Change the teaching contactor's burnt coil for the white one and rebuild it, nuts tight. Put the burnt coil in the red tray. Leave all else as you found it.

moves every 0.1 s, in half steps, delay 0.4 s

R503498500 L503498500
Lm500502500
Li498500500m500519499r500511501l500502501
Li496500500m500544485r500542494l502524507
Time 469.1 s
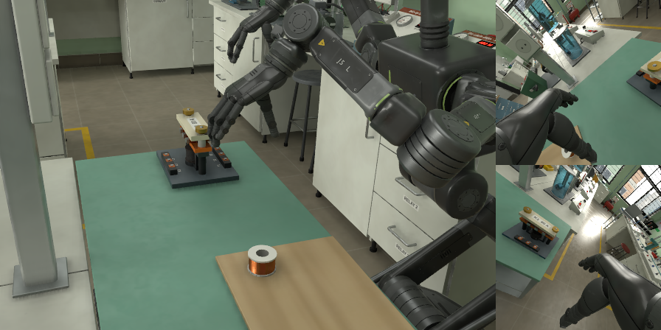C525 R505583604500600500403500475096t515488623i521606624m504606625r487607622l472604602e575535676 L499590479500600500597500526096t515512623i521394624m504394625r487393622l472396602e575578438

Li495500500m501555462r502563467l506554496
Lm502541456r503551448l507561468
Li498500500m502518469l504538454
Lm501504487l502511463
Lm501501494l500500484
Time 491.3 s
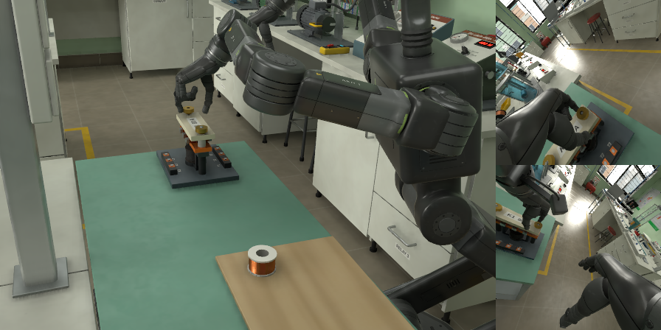C525 R504583606500600500400500500096t515488623i521606624m504606625r487607622l472604602e589535657 L469603555500600500600500493027t514481625i513421626m507456574r490460566l478461559e513564476

Li502506499
L506496500
L513496501i502506500
L521498503
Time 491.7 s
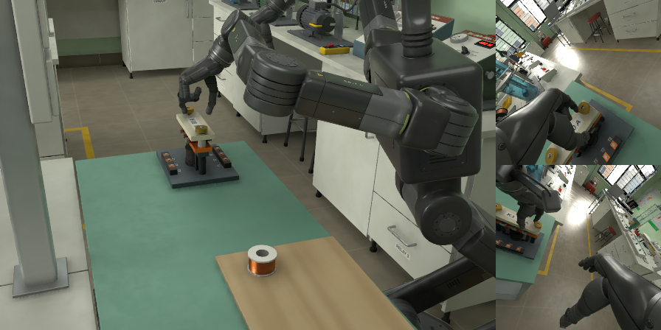C525 R504583606500600500400500500096t515488623i521606624m504606625r487607622l472604602e590536657 L470603554500600500600500494026t514481625i514423625m507456574r490460566l478461559e513564475

L525498511
L523496520i502507499
L518498529
L510498535
L496498529i501498501
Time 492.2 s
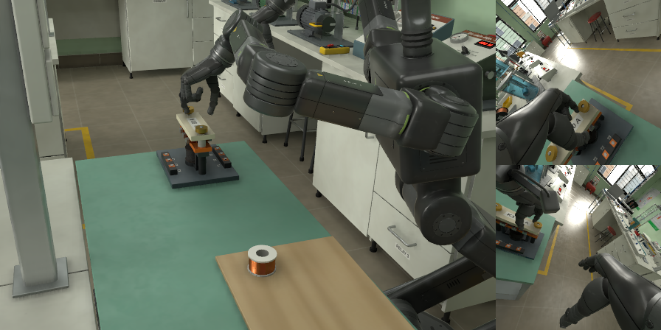C525 R504583606500600500400500500096t515488623i521606624m504606625r487607622l472604602e590536657 L472603554500600499600500494026t514481625i514424625m507456574r490460566l478461559e513564475

L489498519i500496501
L484498510i499494501
L480498504i499494501
L477496496i498494501
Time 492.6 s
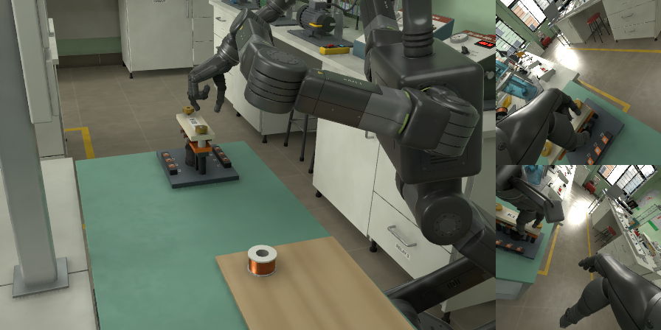C525 R504583607500600500400500500096t515488623i521606624m504606625r487607622l472604602e590536657 L475603560500600499600500494022t514481625i516431624m507456574r490460566l478461559e513563480

L476496487i498493501
L480498477i498493500
L485498468i498493500
L495498464e501496474
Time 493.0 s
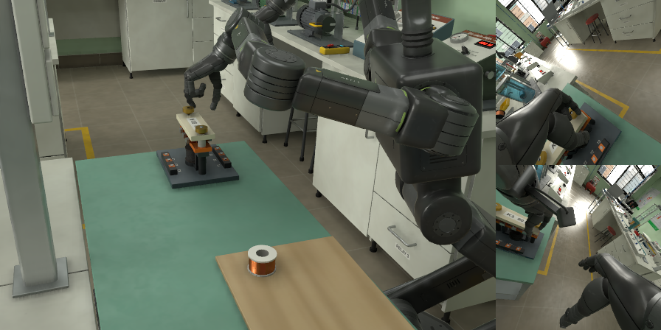C525 R504583606500600500400500500096t515488623i521606624m504606625r487607622l472604602e590535657 L471603562500600500600500493023t514481625i516430625m507456574r490460566l478461559e513564483

L508498467
L518496476i500502500
L523498483i501504500
L525498487
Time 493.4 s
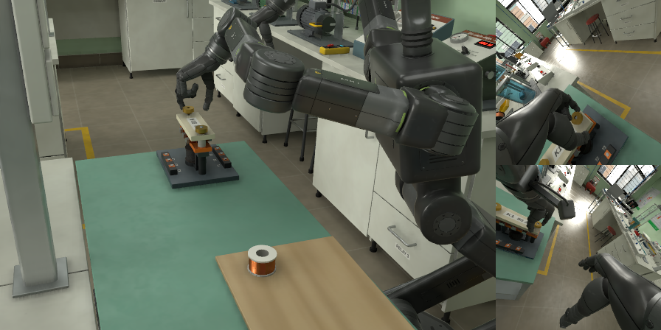C525 R504583606500600500400500500096t515488623i521606624m504606625r487607622l472604602e589535657 L467603559500600500600500493027t515481625i515421626m507456574r490460566l478461559e513564479

L526498491i501505500
L527496505
L523496520
L512498529
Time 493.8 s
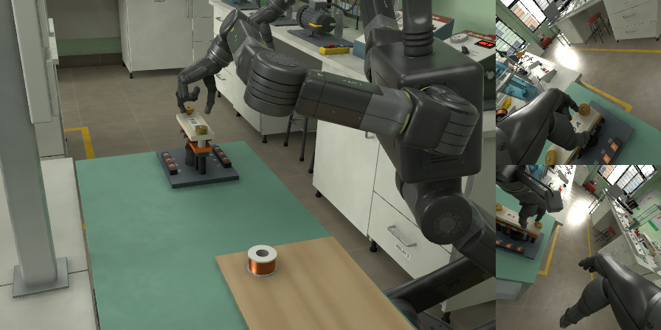C525 R504583606500600500400500500096t515488623i521606624m504606625r487607622l472604602e589535657 L470603554500600500600500494027t514481625i514422626m507456574r490460566l478461559e513564475

L501498530i500498500
L493500526
L487500521i500495500
L480500514i500494501
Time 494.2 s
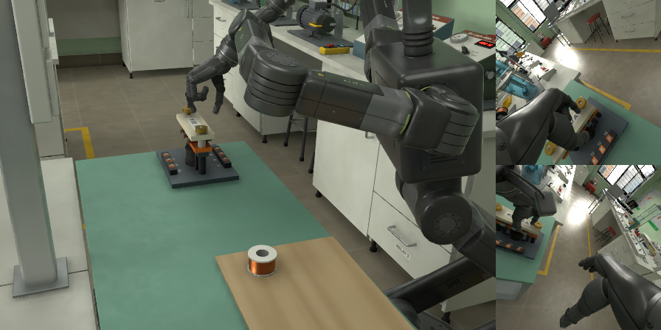C525 R504583606500600500400500500096t515488623i521606624m504606625r487607622l472604602e590535657 L475603556500600500600500493024t514481625i515428625m507456574r490460566l478461559e513563477

L477498509i499493501
L476498500i499495500
L477496490e500498500
L484496478i500500499e500496484
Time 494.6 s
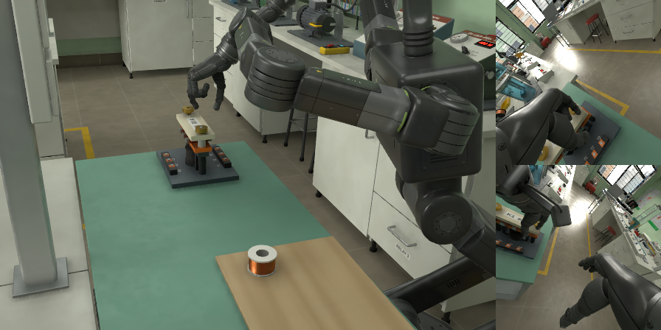C525 R504583606500600500400500500096t515488623i521606624m504606625r487607622l472604602e589535657 L474603561500600500600500493023t514481625i516430625m507456574r490460566l478461559e513564481

L492496469i500503500e500498476
L502498467e499502470
L511498469e501500469
L518498476i500505500
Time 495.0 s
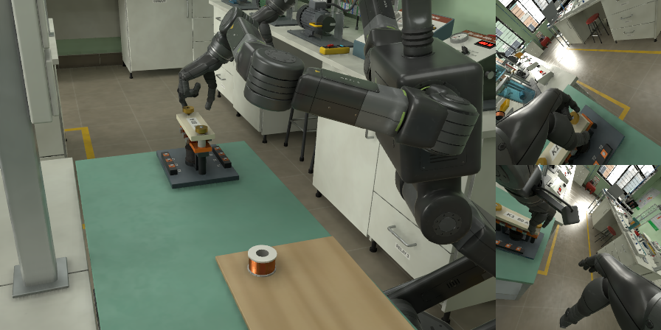C525 R504583606500600500400500500096t515488623i521606624m504606625r487607622l472604602e589535657 L469603562500600500600500493026t514481625i515423625m507456574r490460566l478461559e513564483

L523496483
L526498488i501506500
L528498492
L527498505
